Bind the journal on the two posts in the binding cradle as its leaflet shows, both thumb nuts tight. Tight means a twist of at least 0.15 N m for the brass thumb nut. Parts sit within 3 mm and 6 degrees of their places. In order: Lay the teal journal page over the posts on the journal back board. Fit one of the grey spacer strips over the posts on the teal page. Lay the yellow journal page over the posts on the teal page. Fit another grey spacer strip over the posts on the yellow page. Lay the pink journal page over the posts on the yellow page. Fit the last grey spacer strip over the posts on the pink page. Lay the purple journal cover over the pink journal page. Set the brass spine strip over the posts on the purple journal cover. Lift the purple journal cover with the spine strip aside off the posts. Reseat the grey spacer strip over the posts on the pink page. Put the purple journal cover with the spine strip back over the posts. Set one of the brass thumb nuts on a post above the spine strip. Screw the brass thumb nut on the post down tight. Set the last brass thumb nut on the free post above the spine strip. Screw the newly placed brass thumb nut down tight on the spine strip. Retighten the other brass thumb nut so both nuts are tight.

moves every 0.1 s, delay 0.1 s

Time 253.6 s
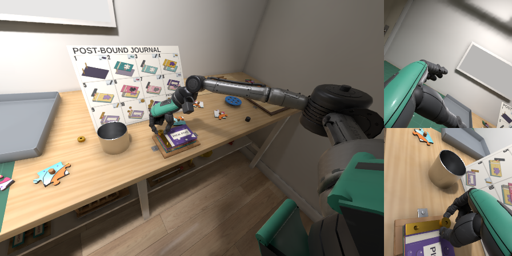C540 R483597353500600500400500503007t514531624i517562625m507545569r490542562l479540556e581537317 L381540220517514598589541479096t515512623i521394624m504394625r487393622l472396602e454602154 E463529

Rt502502499i499499499
Rt502495500i498505500
hold
Rt501497500
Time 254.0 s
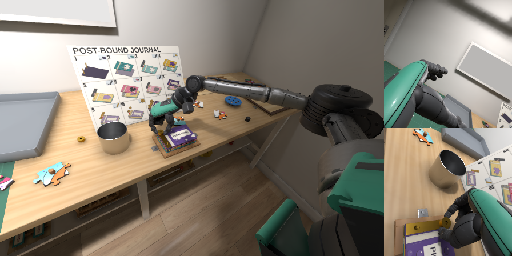C540 R483597353500600500400500503011t516529624i515565625m507545569r490542562l479540556e581537317 L381540220517514598589541479096t515512623i521394624m504394625r487393622l472396602e454602154 E463529

Rt499499500
hold
Rt501500500
Rt500500501m500500502r500499501l500500501
Rm500499504r500498504l500498503
Rt499500500
Rt499505500i500496500m500499503l500499503
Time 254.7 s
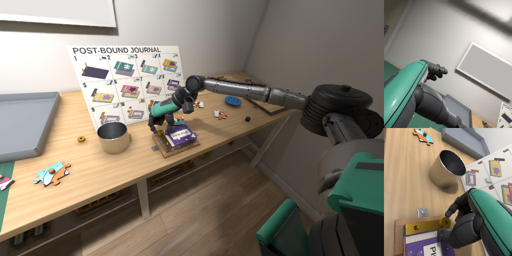C540 R483597353500600500400500503014t516526625i515568625m507544572r490540564l479539558e581537317 L381540220517514598589541479096t515512623i521394624m504394625r487393622l472396602e454602154 E463529

Rt499506500
Ri501495500
Rt500501500i501495500
Rt500503499i500498500
Rt501508497i501494498m499500499r500500499l500500499
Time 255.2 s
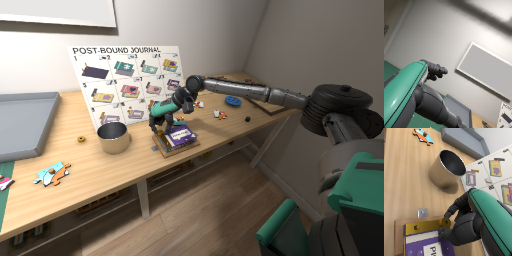C540 R483597353500600500400500503008t515531625i515564626m507543574r490540566l479539560e581537317 L381540220517514598589541479096t515512623i521394624m504394625r487393622l472396602e454602154 E463529

Rt501514496i501490496m500500497r500500497l501500497
Rt501515496i502488496
Rt501514496m500500497r500500497l501501497
Rt501513496m500500497r500500497l501501497
Rm500500497r500500497
Rm500500497r500500497l500500498
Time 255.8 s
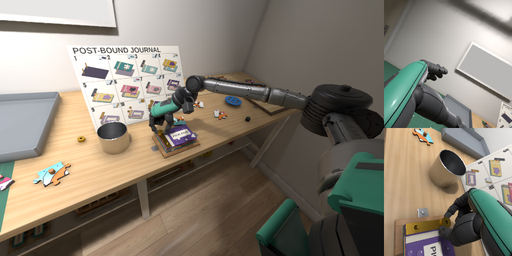C540 R483597353500600500400500503006t515532624i516563625m506543570r490540562l479540556e581537317 L381540220517514598589541479096t515512623i521394624m504394625r487393622l472396602e454602154 E463529

Rm500500497r500500497l500500498
hold
Rm500500497r500501498l500501498
hold
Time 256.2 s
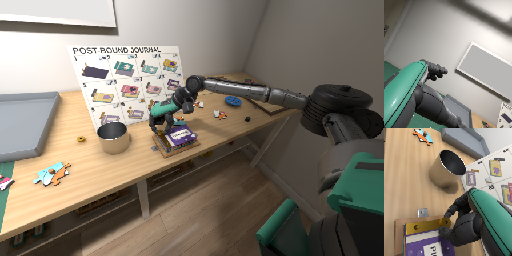C540 R483597353500600500400500503006t515532624i516563625m507543566r491540558l479540553e581537317 L381540220517514598589541479096t515512623i521394624m504394625r487393622l472396602e454602154 E463529

hold
Rm500501498r499501499l500501499
hold
hold
Rm500501499r500502499
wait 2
Rt501508498i501492498m500499501r500499501l500500501
Rt500496500i500504500m500499503r500498502l500500502
Rt499495500i501505500r500499503l500499502
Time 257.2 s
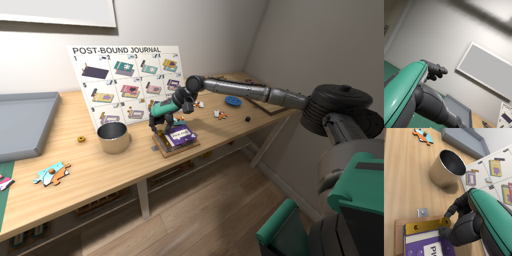C540 R483597353500600500400500503007t515532624i516564625m507545563r490542557l478542551e581537317 L381540220517514598589541479096t515512623i521394624m504394625r487393622l472396602e454602154 E463529

Rt494497500i506503500m500500503l501499502
Rt489502500i511499500m500500502r500500502
Rt486506500i512494500m500500502r500499502l501500502
Rt491508500i509493500m500500502
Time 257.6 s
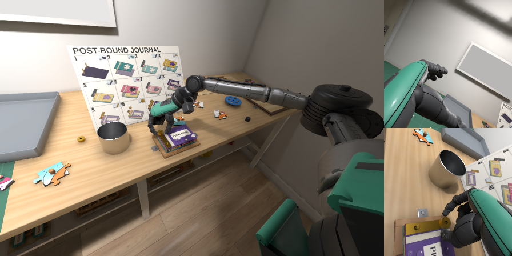C540 R483597353500600500400500503011t507529624i524566625m507544566r490541560l479541554e581537317 L381540220517514598589541479096t515512623i521394624m504394625r487393622l472396602e454602154 E463529

Rt499509500i502492499
Rt507512499i496489498r500500501
Rt511513498i493486496m500500501l500500501
Rt512509499i494491497r500500501
